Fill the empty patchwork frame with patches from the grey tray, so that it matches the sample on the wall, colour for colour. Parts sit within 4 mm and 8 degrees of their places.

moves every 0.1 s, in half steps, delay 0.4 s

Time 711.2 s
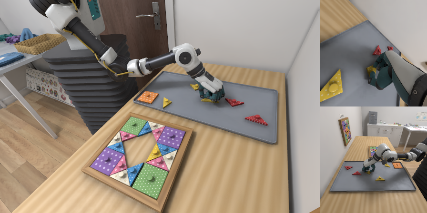C540 R543606379500600500591500458005t518532606i519560608m506543574r490541566l478539560e446574411

R499492501t500502500i500499500r500500497l501500497
R500476503m500500497r500500497
R497456500i500498500
R489440492500494500500t500502499l500501499
R473434479500486500500i501497499
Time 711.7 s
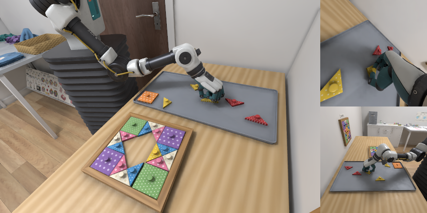C540 R543606379500600500591500458005t518531606i518558607m506543573r490541565l479539559e446574411

R455444460500476500500m500500499
R439458448500466500500
R432474441500460500500
R431486442501460501500
R431494442501460501500
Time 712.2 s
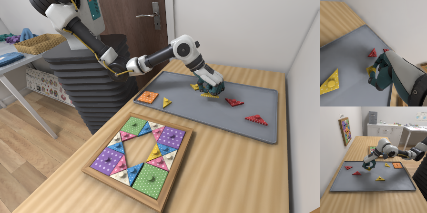C540 R541597377500600500593500462003t518533606i518558608m506543570r490541562l479540556e446574409

R431496442500458500500
R429496441500458500500
R431498442503460500500
R435498443503462500500
R438496446503464500500
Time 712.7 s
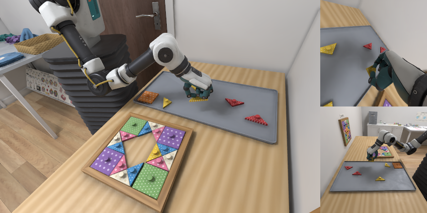C540 R525591363500600500600500493003t518533606i519558608m506543569r490541562l479540556e431575383

R449494458500474500500
R462496467500484500500
R479496484
hold
hold
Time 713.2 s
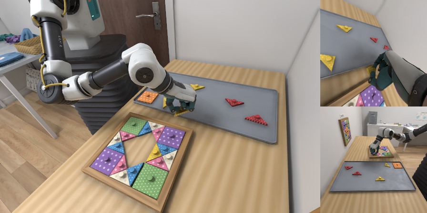C540 R508591348500600500596500528003t518533606i519558608m506543569r490541562l479540556e409559353

hold
B496501498
R499498501500498500500 B485506496
B470512494
B457516492
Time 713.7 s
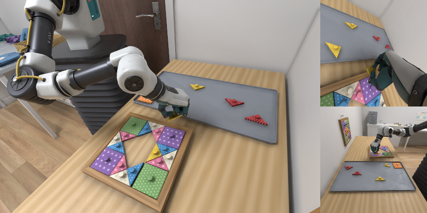C540 R503591344500600500594500535003t518533606i519558608m506543569r490541562l479540556e403550346

B452518490
B455517490
B465513492
B482507496
hold
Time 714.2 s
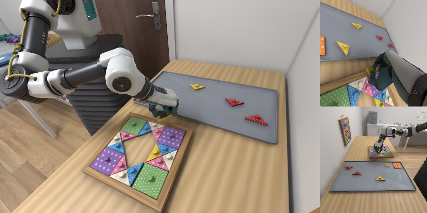C540 R492591347499600500594500534003t518533606i519558608m506543569r490541562l479540556e390549351

hold
hold
R496492504
hold
hold
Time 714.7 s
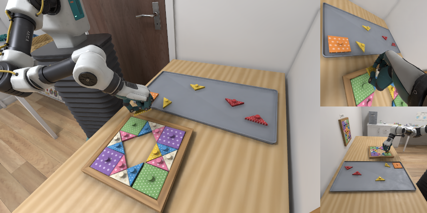C540 R474591353500600500595500532003t518533606i519558608m506543569r490541562l479540556e376551360

hold
hold
hold
hold
R489496483500486500500
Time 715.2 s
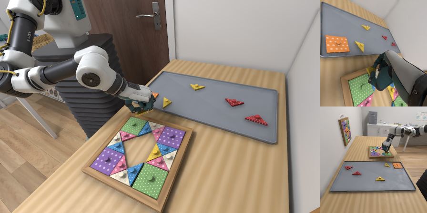C540 R475591353500600500595500532003t518533606i519558608m506543569r490541562l479540556e375550359

R479496465500472500500
R475496452500464500500
R475496452500462500500
R475496452500462500500
R476496453500462500500
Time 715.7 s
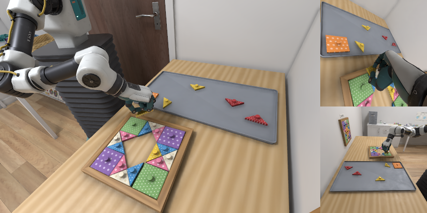C540 R475591352500600500594500535003t518533606i519558608m506543569r490541562l479540556e375549359

R475502455500462500500
R475508455500462500500
R475518455500462500500
R476526459500466500500
R482532473500478500500
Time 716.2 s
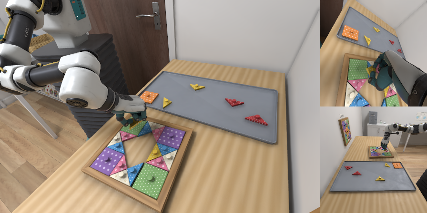C540 R469591339500600500578500563003t518533606i519558608m506543569r490541562l479540556e380544355

R489532486499488501500
R494518497
hold
R497496503
hold
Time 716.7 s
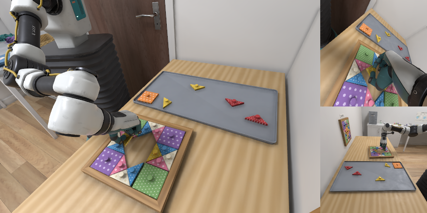C540 R463597328500600501557499582003t518533606i519558608m506543569r490541562l479540556e392546358

hold
hold
hold
R499494504
hold
hold
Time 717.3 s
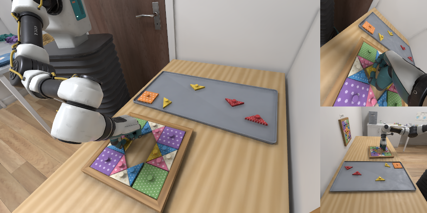C540 R463600327500600500555500584003t518533606i519558608m506543569r490541562l479540556e394547359

hold
R499500501
R499504501
R499510501
R497512503
R496510504499500499500
R493504504
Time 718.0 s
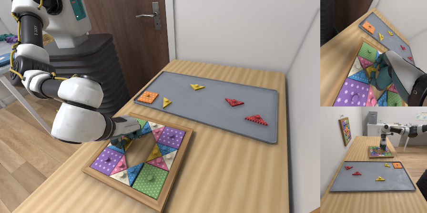C540 R463600327500600500555500584003t518533606i519558608m506543569r490541562l479540556e395547359

R493502504
R493500504
hold
hold
hold
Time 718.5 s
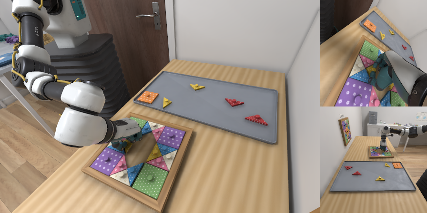C540 R462603328500600500555500584003t518533606i519558608m506543569r490541562l479540556e395548360

Ri500499499
Rt500500499i500499500
Rt500498500i500502500
Rt500495501i500504500
Rt500495500i500505500
Rt500498500i499505500m500500501r500500501l500500501
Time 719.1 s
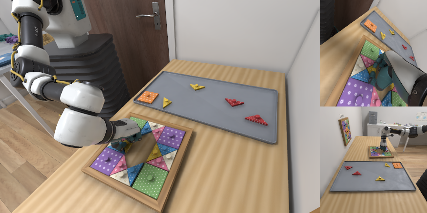C540 R462604328500600500555500584003t518533606i519558608m506543569r490541562l479540556e394548360

Rm500500503r500500502l500500502
Rt500501500m500500504
Rr500500502
Rm500500502r500500502l500500501
R497484503
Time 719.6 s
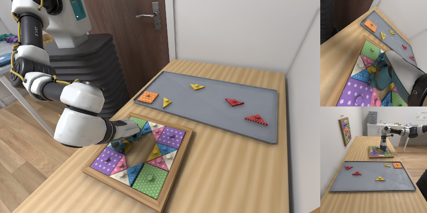C540 R462604328500600500555500584011t518528606i518564608m506543570r490541562l479540556e394548360

R497466503l500499501
R504450510500502500500
R517444523500508500500
R534448540500518500500l501500501
R547462555500528500500
R557476565500536500500
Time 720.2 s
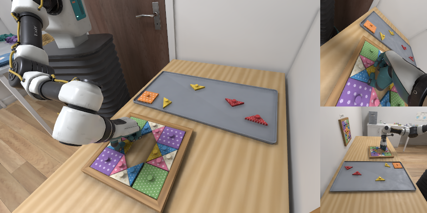C540 R462601328500600500555500584011t518529606i518565608m506543574r490541565l478540559e393547359

R561486569501538499500
R561492569501538499500
R559496568500538500500
R559496568500538500500
R561496569499540499500
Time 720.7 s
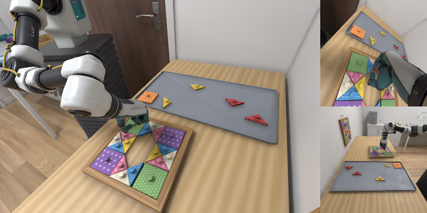C540 R471591338500600500569501572011t518529606i518565608m506543574r490541566l479539560e388547358

R561496569499540499500
R561496569499538499500
R559496568500538500500
R561496566500538500500
R559498568500538500500
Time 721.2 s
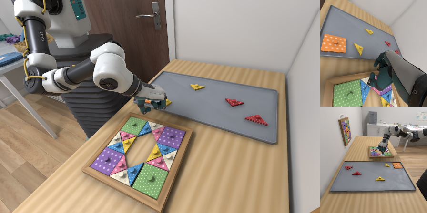C540 R487591354500600500589500546011t518529606i518565608m506543574r490541566l479539560e394559368

R559496568497538500500
R558496566497538500500
R559496568497538500500
R559498568500538500500
R561498566499538501500
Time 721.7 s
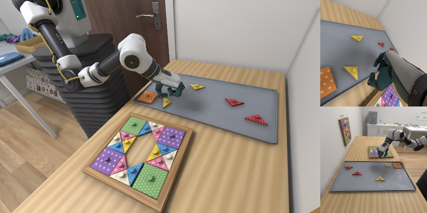C540 R503591371500600501599500513011t518529606i518565608m506543574r490541566l479539560e409571391

R561500566497538500500
R561506569497538500500
R557518565499534499500
R549530558499526499500
R537538542499518499500
